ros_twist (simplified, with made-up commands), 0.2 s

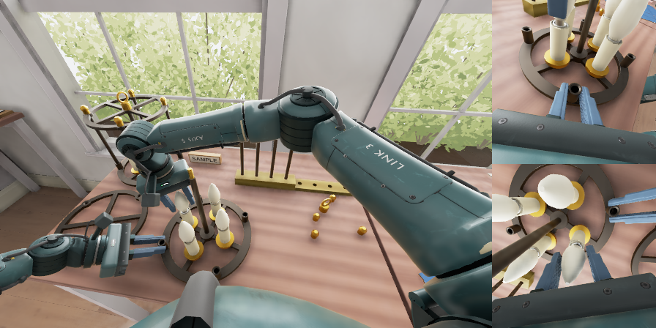R 439 89 121, 2 -14 -99, -19 97 -14, 40. L 382 163 33, 15 -85 -50, -98 -18 0, 20. Base. Camera 112 -17 519, 74 -16 -66, -21 -98 0

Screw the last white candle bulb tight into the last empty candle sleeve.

right_twist: {linear: {x: -0.002, y: 0.002, z: 0.002}, angular: {x: 0.00, y: -0.03, z: 0.03}}
right_gripper: {position: 0.040}
left_twist: {linear: {x: 0.000, y: 0.000, z: 0.000}, angular: {x: 0.00, y: 0.00, z: 0.00}}
left_gripper: {position: 0.016}
cmd_vel: {linear: {x: 0.000, y: 0.000}, angular: {z: 0.00}}
